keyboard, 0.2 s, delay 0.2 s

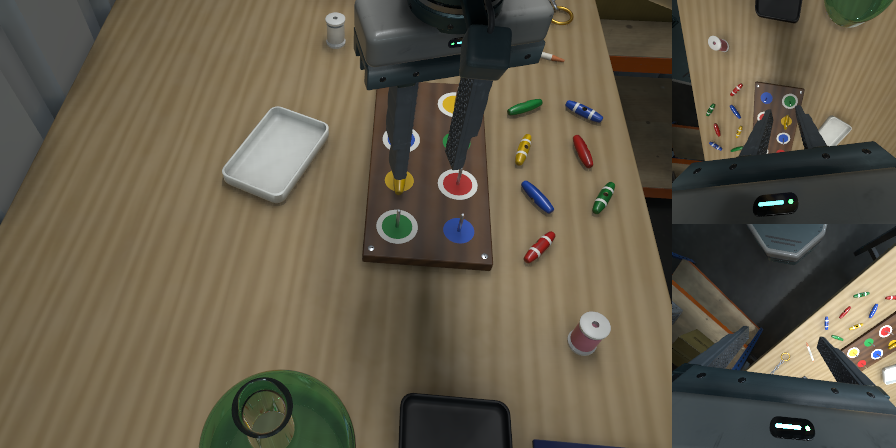R 441 335 642, 0 100 0, -83 0 -55, 128. L 75 408 358, 0 100 4, -98 1 -19, 42. Camera 1357, -2 82 57, 100 2 0

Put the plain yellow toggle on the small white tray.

L> a2 f26 w27 i1 e6
